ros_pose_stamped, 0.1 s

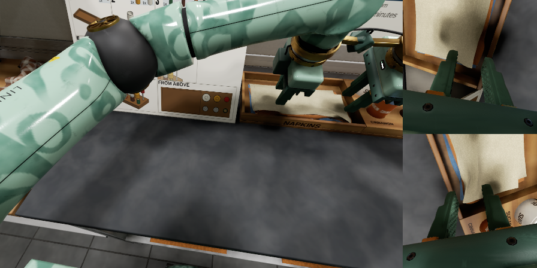R 560 -278 95, 26 2 -97, 97 -1 26, 31. L 558 -125 98, 26 -1 -96, -96 0 -26, 31. Base. Head 8 54. Camera 212 10 384, 58 9 -81, 15 -99 0
right_pose: {position: {x: 0.5600, y: -0.2784, z: 0.0950}, orientation: {x: 0.704, y: 0.699, z: 0.097, w: 0.086}}
right_gripper: {position: 0.0307}
left_pose: {position: {x: 0.5579, y: -0.1249, z: 0.0975}, orientation: {x: -0.700, y: 0.702, z: -0.096, w: 0.092}}
left_gripper: {position: 0.0311}
base: {forward: 0.0000, left: 0.0000, turn_left: 0.000}
head: {pan: 0.148, tilt: 0.949}

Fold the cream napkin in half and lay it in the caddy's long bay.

right_pose: {position: {x: 0.5556, y: -0.2785, z: 0.1062}, orientation: {x: 0.704, y: 0.700, z: 0.089, w: 0.080}}
left_pose: {position: {x: 0.5539, y: -0.1249, z: 0.1084}, orientation: {x: -0.700, y: 0.703, z: -0.090, w: 0.089}}
base: {forward: 0.0000, left: 0.0001, turn_left: 0.000}
